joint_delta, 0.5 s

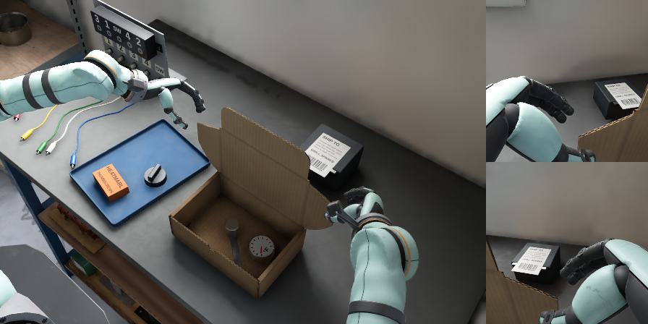R joints 33 60 -26 93 93 -48 54, 560 -260 216, 8 70 -71, 99 -11 0, 44, tips 13 11 104, 18 67 105, 3 68 105. L joints 39 41 -33 104 57 -62 93, 551 98 215, 12 -70 -71, -99 -17 0, 44, tips 12 -11 104, 17 -68 105, 4 -68 106. Torso joints 318. Base. Camera 63 -451 928, 49 41 -76, 65 -76 1

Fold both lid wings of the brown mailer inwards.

R499465480493442521520490t500505500i500495500m500495500 L498456482468452516498489t500495500i500505500m500505500 B500500500
